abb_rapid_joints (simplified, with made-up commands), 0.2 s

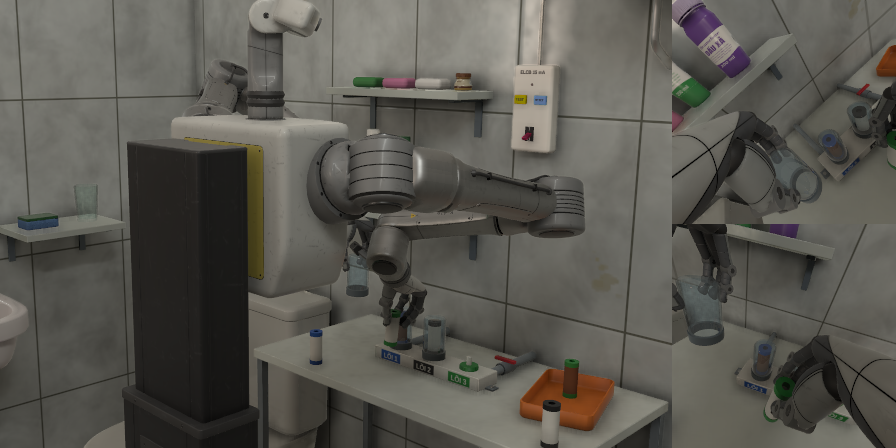R joints 74 31 -89 125 -155 81 -52, 451 51 915, 5 37 -93, 100 -5 3, 19, tips 16 35 133, 27 70 135, 6 72 135, -11 65 132. L joints 97 71 -108 131 -134 54 -89, 499 205 1002, 0 0 -100, -99 17 0, 43, tips 14 -21 134, 25 -81 135, 7 -80 134, -11 -76 132. Torso joints 787. Base. Camera -858 -1099 1458, 69 70 -19, 71 -70 1
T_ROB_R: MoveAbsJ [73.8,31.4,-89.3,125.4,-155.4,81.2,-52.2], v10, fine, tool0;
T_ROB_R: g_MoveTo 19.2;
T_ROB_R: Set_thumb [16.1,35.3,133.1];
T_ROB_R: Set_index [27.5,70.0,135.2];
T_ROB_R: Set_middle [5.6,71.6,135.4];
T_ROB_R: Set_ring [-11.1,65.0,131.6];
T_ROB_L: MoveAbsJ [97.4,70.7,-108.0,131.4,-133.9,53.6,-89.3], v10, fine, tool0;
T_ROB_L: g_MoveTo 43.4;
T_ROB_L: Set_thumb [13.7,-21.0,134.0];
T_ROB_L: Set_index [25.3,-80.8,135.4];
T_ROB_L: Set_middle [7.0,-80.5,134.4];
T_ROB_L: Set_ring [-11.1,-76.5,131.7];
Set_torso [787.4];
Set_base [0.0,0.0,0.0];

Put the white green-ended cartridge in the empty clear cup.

T_ROB_R: MoveAbsJ [78.3,35.0,-85.4,128.6,-148.4,82.1,-53.2], v300, fine, tool0;
T_ROB_R: g_MoveTo 4.2;
T_ROB_R: Set_thumb [20.7,72.8,113.8];
T_ROB_R: Set_index [22.0,43.7,124.4];
T_ROB_R: Set_middle [5.5,55.4,129.2];
T_ROB_R: Set_ring [-11.1,64.9,131.6];
T_ROB_L: MoveAbsJ [97.5,67.6,-106.9,130.8,-133.5,53.6,-89.9], v100, fine, tool0;
T_ROB_L: g_MoveTo 28.6;
T_ROB_L: Set_thumb [11.7,-39.0,130.2];
T_ROB_L: Set_index [23.6,-68.8,133.3];
T_ROB_L: Set_middle [7.0,-74.7,132.8];
